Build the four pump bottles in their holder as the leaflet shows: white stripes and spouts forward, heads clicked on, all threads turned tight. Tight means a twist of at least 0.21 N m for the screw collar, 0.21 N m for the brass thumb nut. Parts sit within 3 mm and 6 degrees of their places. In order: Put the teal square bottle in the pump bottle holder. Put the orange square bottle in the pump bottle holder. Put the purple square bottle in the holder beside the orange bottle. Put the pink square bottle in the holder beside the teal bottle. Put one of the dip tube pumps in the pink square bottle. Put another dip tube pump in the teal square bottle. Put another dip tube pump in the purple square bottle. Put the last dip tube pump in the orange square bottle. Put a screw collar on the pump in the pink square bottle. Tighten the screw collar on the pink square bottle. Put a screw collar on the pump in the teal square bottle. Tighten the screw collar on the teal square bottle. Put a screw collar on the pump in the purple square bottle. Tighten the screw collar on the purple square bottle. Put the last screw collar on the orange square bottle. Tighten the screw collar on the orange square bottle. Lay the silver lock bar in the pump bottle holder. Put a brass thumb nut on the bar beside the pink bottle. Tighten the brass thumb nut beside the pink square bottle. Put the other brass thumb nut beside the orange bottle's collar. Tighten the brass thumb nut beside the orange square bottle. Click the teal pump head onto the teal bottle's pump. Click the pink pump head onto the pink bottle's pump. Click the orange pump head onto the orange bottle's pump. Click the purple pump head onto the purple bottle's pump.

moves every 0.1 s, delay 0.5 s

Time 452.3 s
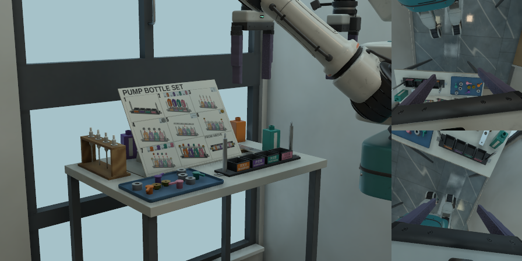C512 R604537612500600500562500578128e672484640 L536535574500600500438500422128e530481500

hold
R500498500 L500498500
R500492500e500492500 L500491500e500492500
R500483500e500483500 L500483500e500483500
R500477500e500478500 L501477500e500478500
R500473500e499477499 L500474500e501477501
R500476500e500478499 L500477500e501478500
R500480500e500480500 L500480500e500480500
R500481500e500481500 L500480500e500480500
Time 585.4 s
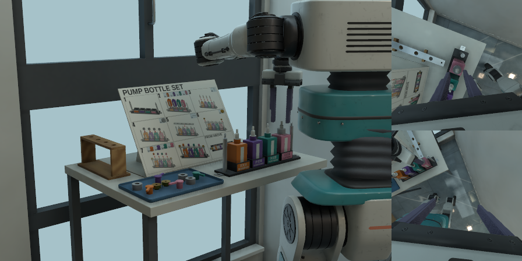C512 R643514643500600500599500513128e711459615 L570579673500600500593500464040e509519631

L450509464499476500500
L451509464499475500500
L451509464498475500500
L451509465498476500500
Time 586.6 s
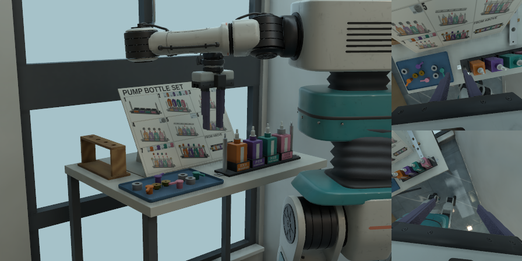C512 R643514642500600500599500513128e711459615 L510579629500600500578500563040e465512572

L491540493500495500500
L496532497500498501500
L499521499
L500509500
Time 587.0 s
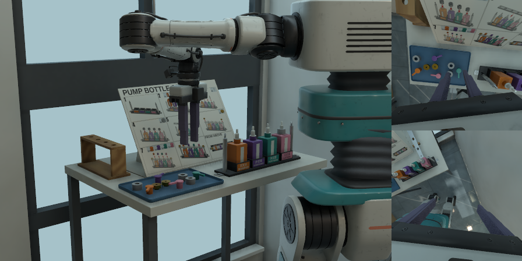C512 R643514642500600500599500513128e711459615 L493589616501600500556500583040e466504549

L500503500
hold
hold
L500505500
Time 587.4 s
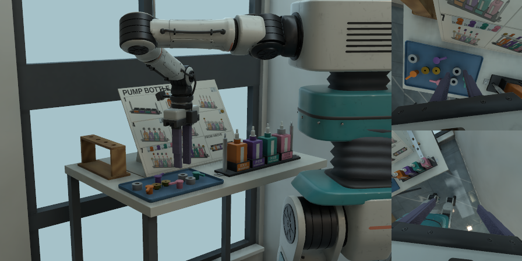C512 R643514642500600500599500513128e711459615 L489605613500600499550500586040e466505550

L500510499
L500513500
L500513500
L500511500
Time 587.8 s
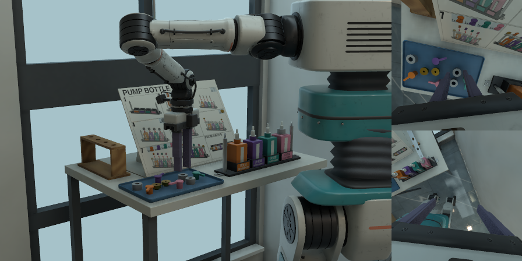C512 R643514642500600500599500513128e711459615 L489606613500600500550500586040e466505550

L500509500
L500505500
hold
hold
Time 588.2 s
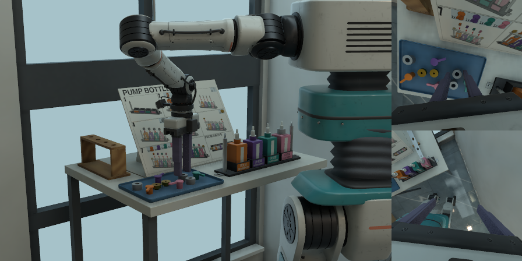C512 R643514642500600500599500513128e711459615 L489611613500600500550500586040e465506552

L500500500500500500460
hold
hold
hold
